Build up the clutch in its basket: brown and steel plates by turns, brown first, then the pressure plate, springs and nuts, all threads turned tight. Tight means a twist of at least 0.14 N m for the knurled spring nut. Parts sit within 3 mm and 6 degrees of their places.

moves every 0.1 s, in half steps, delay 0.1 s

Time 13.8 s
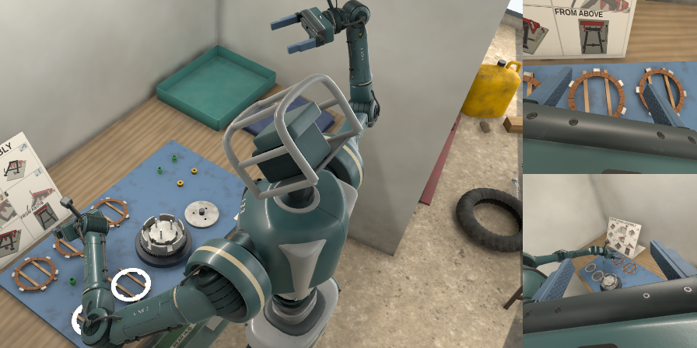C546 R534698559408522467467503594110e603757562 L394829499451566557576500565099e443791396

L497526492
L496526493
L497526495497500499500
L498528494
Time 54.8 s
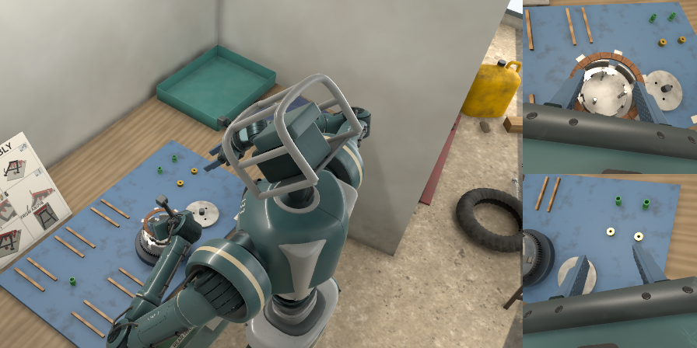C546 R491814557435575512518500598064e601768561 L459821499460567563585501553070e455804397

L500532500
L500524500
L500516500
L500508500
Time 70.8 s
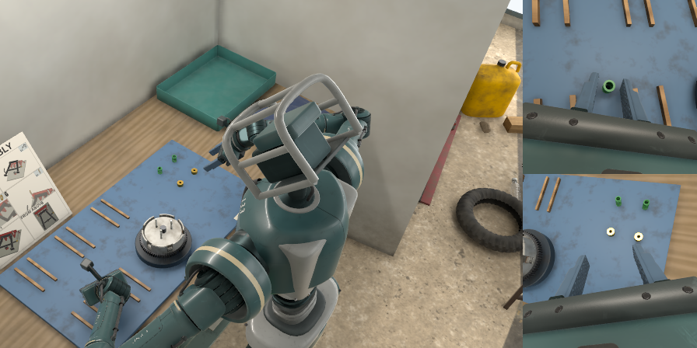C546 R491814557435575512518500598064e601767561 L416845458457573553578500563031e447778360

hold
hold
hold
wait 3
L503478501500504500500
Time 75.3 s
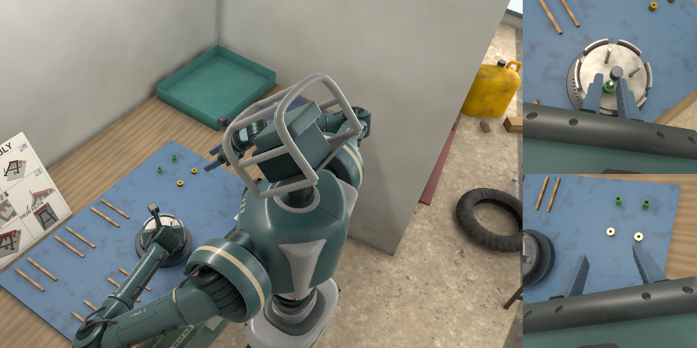C546 R491814557435575512518500598064e601767561 L459826492483573566597500525021e441786387

L497422499
L493414493
L467438469498496501500
R498502504 L439478442497490499500
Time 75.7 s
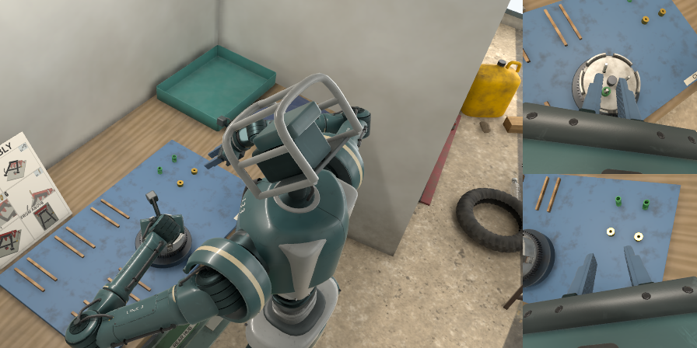C546 R491814557435575512518500598036e601767561 L459812492483573567597500525021e437780388

R487510516501504502500 L423502426499486498500
R472522533502508503500 L418510422499484498500
R457536554502512506500 L418514422497484499500
R447544568501514509500 L420514424497486499500
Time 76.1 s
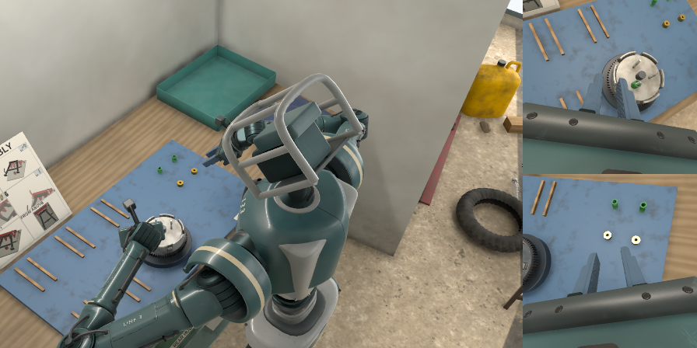C546 R488816561435574514520500598032e599770561 L444810478477573564594500534021e438771371

R441548574504516509500 L418514422499486498500
R441546574504518509500 L421514423499486498500
R447542568503518508500 L427512428497486499500
R454538560503514508500 L437510439497488499500
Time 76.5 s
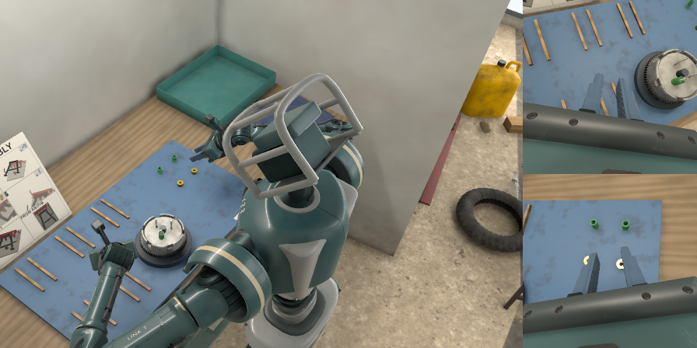C546 R476826576432570522531500595032e588781559 L427813462471575560590500543021e444762355

R465530548502510506500e462532487 L451508453499492498500
R475520534501508504500 L465506466499494498500
R486510519502506503500 L480504482
hold
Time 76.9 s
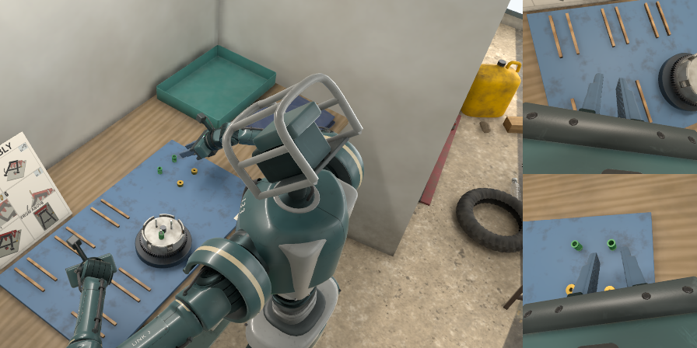C546 R469832585431567528538500592032e580788557 L417814452468575558587500549021e448757348

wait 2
L500500500
hold
R494508502
R481520503
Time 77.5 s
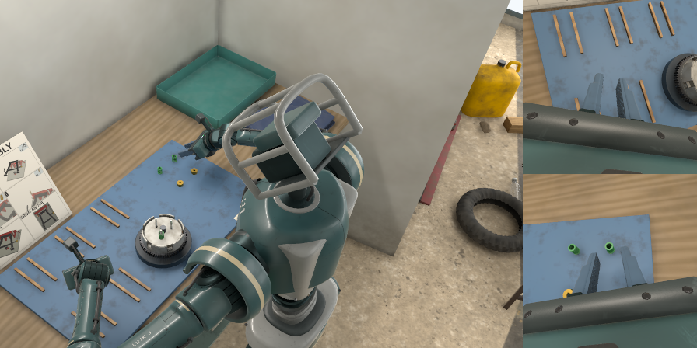C546 R468833587431566530540500592032e579789556 L415814450468576557587500549021e448757348

R468534507
R462544511e453508495
R463542513e453498503
R472532512e463490506
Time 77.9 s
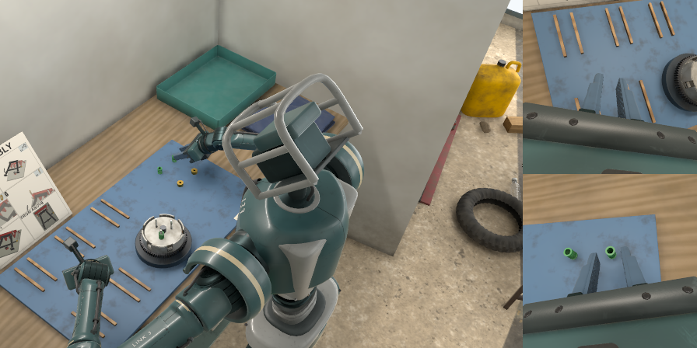C546 R462840588431566530540500592032e572791555 L415814450468576557587500550021e448757348

R484520508e476492504
R494508502e489496502
hold
R500500500
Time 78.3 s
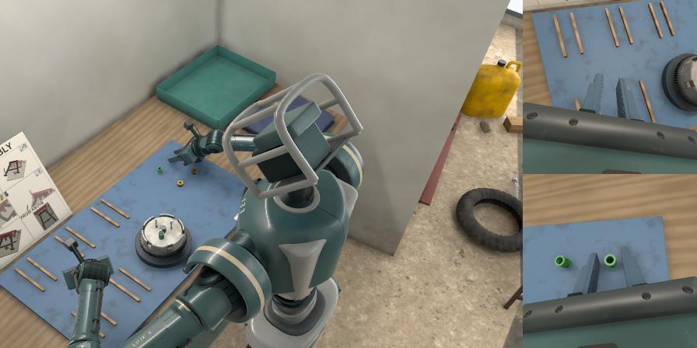C546 R458844590431566530540500592032e567789556 L415814450468576557587500550021e448757348

hold
hold
R500500500500500500480
hold
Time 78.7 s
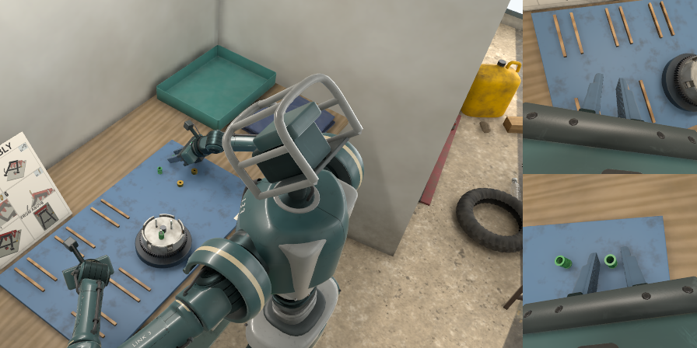C546 R458845590431566530540500592031e567789556 L415814450468576557587500550021e448757348

hold
hold
hold
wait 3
R501478497500496500500
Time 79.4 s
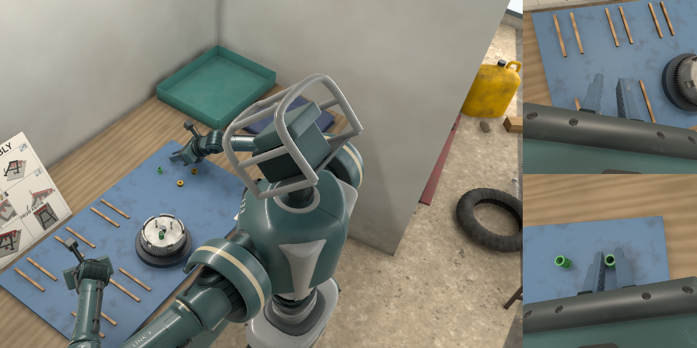C546 R458845590431566530540500592015e567789556 L415814450468576557587500550021e448757348

R499456488500494500500
R499448460500490500500
R498454429500488500500
R497460406500486500500
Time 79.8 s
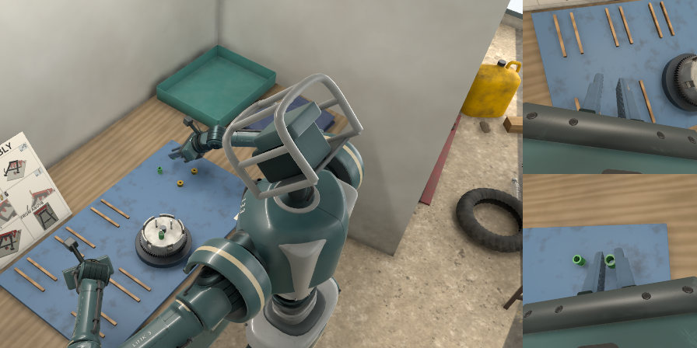C546 R458836584430566526535500594015e569787558 L415814450468576557587500550021e448757348

R496466399500486500500
R496470394499486498500
R497470396499486498500
R496470391500486500500e495516489
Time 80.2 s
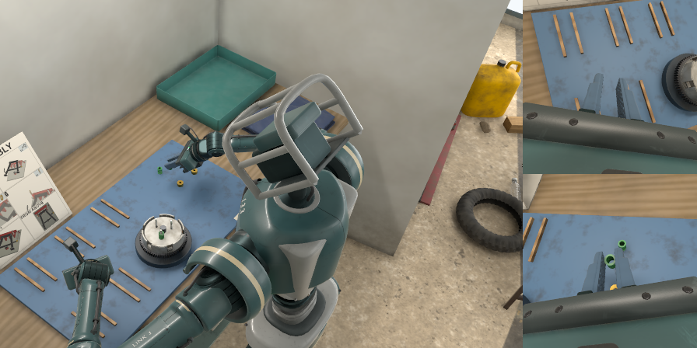C546 R457829563428566519526500597015e572787558 L415814450468576557587500550021e448757348

R496470394500486500500e491518487
R497470396498486501500e482516488
R496470394500486500500e478514489
R496468394500486500500e471518486
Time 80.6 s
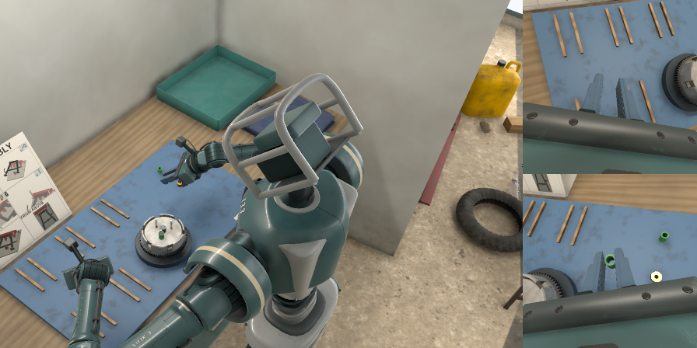C546 R457822541426566512516500599015e570790556 L415814450468576557587500550021e448757348

R496468394500486500500
R498470393500484500500
R498472397500482500500
R498480407499486498500
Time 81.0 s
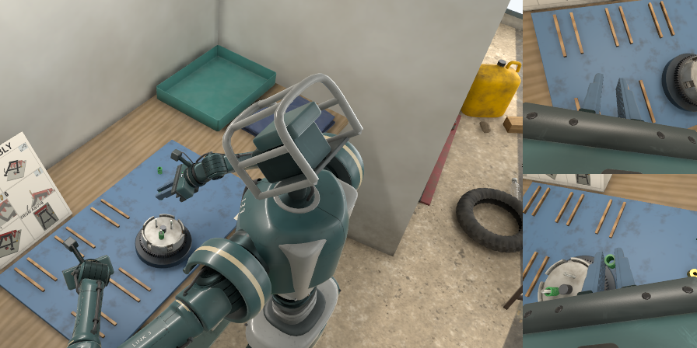C546 R456815519425566504505500600015e562794553 L415814450468576557587500550021e448757348

R497486420500492500500
R498492436500494500500
R499498455
R499500477
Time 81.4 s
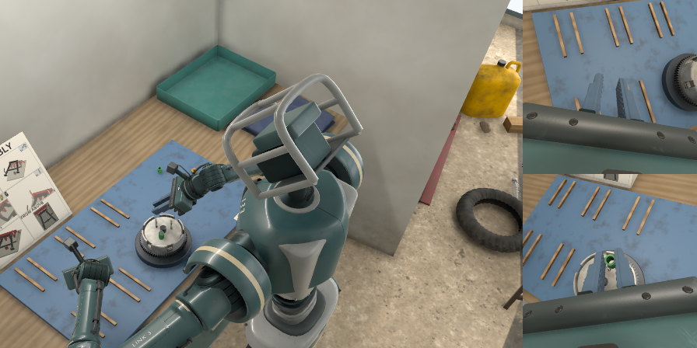C546 R455813503425566500499500600015e554797548 L415814450468576557587500550021e448757348

R500500493500498500500
R502502499
hold
hold
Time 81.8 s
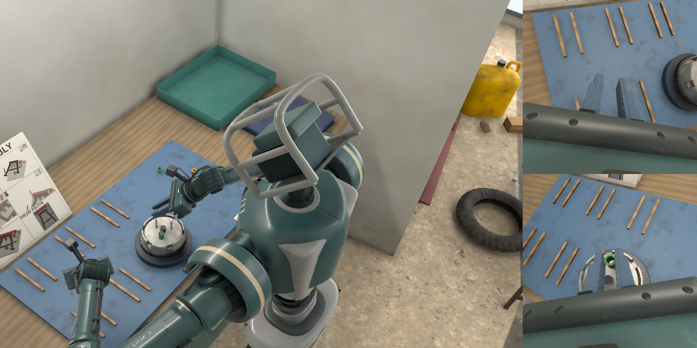C546 R455813501425566499498500600015e553797547 L415814450468576557587500550021e448757348

hold
R498508501
R496518501498500501500e509512492
R496530501
R497536499
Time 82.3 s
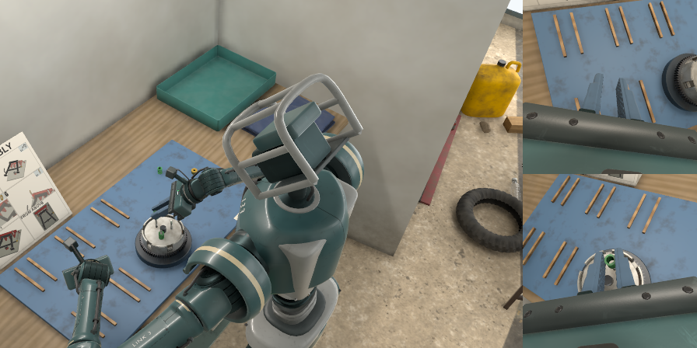C546 R455815501425566498498500600015e553798546 L415814450468576557587500550021e448757348

R500536500
R500534500
R501528502
R500518500
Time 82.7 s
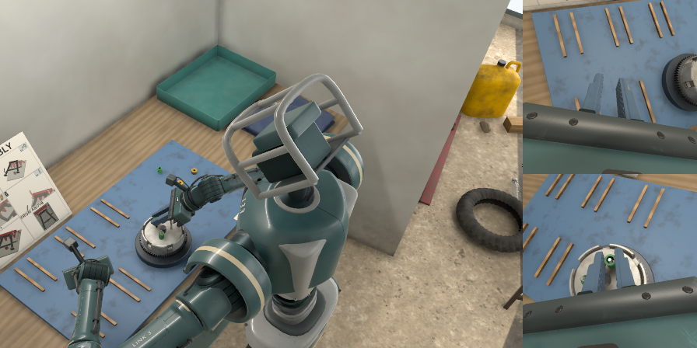C546 R454822501425566498498500600015e556800545 L415814450468576557587500550021e448757348

R500510500
hold
hold
hold
R500500500500500500510
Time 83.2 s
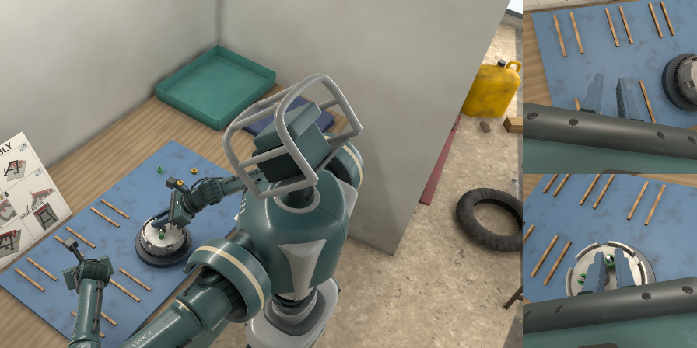C546 R454825501425566498498500600015e557801544 L415814450468576557587500550021e448757348

R500500500500500500506
hold
hold
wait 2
R500474500
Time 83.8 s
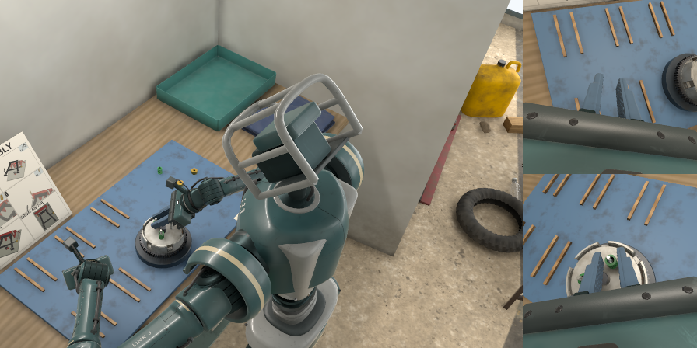C546 R454825501425566498498500600021e557801544 L415814450468576557587500550021e448757348

R500448500
R499422506
R501416516500502500500e478474517
R502454552500506500500e508478523
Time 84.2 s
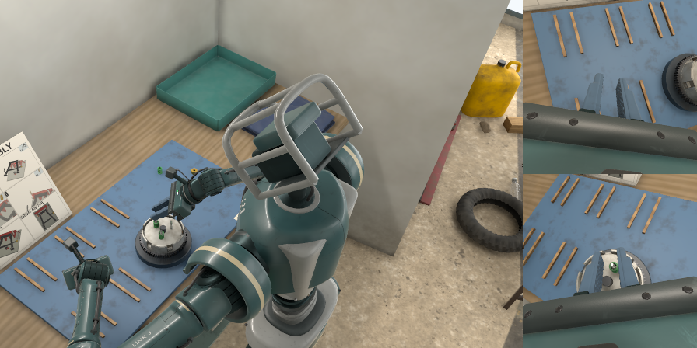C546 R454813502425566498498500600021e554798547 L415814450468576557587500550021e448757348

R502506588500512500500
R502536607500514500500
R503540611500514500500
R503540611500514500500
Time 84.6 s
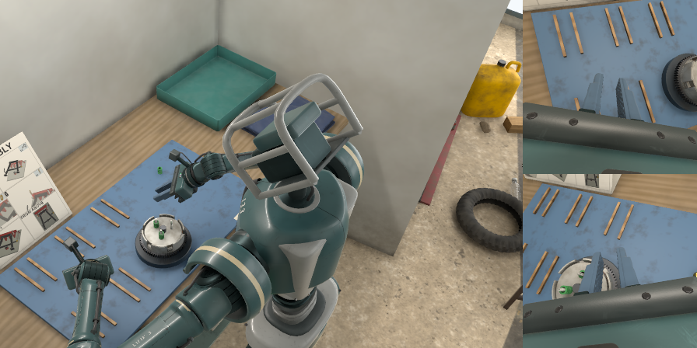C546 R455814520425566504506500600021e559794552 L415814450468576557587500550021e448757348

R502538607500514500500
R504538609500512500500
R504538609500512500500e528490510
R504540609500514500500
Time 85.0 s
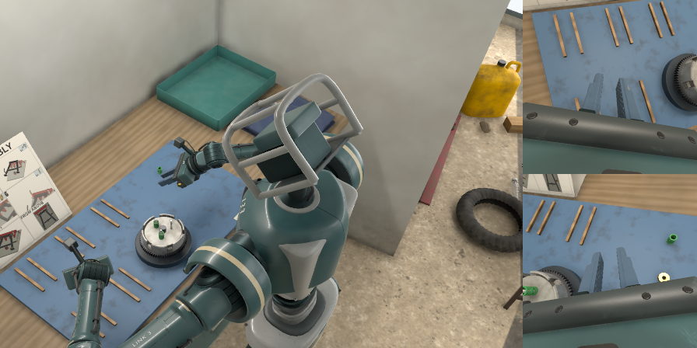C546 R456822543426566511515500599021e568790556 L415814450468576557587500550021e448757348

R503538604500514500500
R504534599502512499500
R505530589502510499500
R503526568500508500500
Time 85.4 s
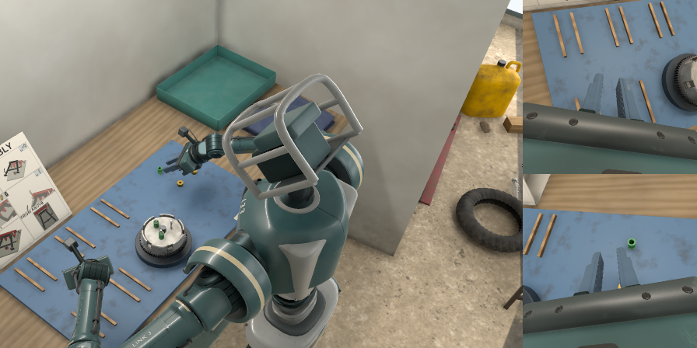C546 R457830564427566518524500597021e571788558 L415814450468576557587500550021e448757348

R502518549500508500500
R501510526
R498502508
hold
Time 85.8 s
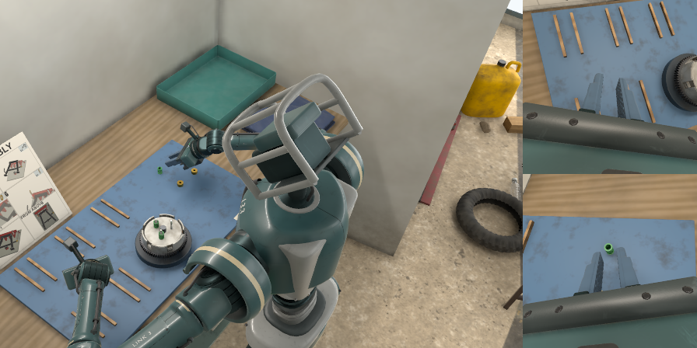C546 R457833573428567521528500596021e571787558 L415814450468576557587500550021e448757348

hold
R491512497500500500511
R482522495
R477528499
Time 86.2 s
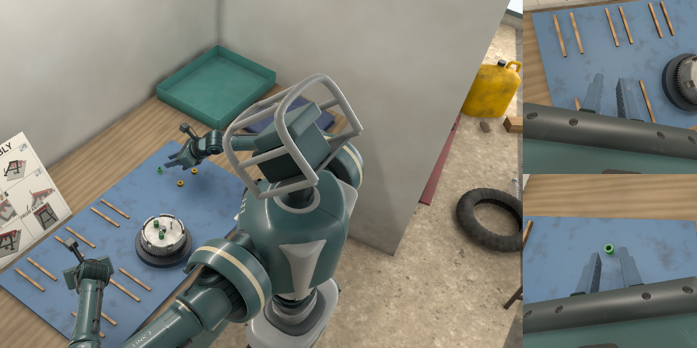C546 R456834573428567521528500596027e570787558 L415814450468576557587500550021e448757348

R475530502
R476530504
R476530504
R479526505
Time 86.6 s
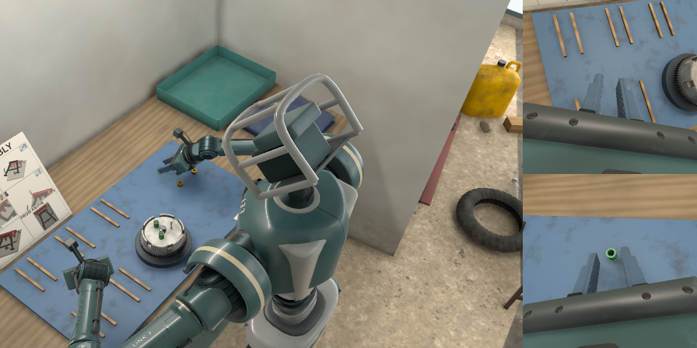C546 R451840573428567521528500596032e564790556 L415814450468576557587500550021e448757348

R482520505
R491512504
hold
hold
